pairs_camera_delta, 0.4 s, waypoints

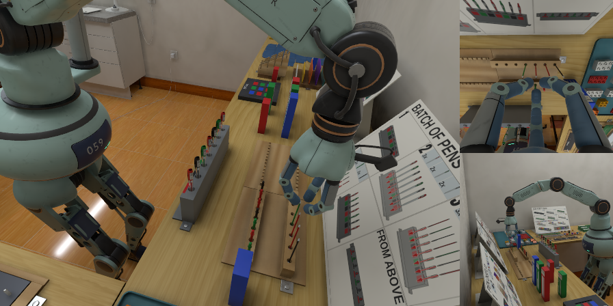R 136 85 444, -7 78 62, -70 41 -59, 13, tips 0 -14 147, 13 7 147, -13 7 147. Base. Camera 1270, 6 -78 -62

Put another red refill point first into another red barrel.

position x=+0 y=+30 z=+25 rotation rx=-0.1 ry=+0.1 rz=-0.1 grip=+1 thumb thumb_x=+0 thumb_y=+0 thumb_z=+0 index index_x=+0 index_y=+0 index_z=+0 middle middle_x=-1 middle_y=+0 middle_z=+0
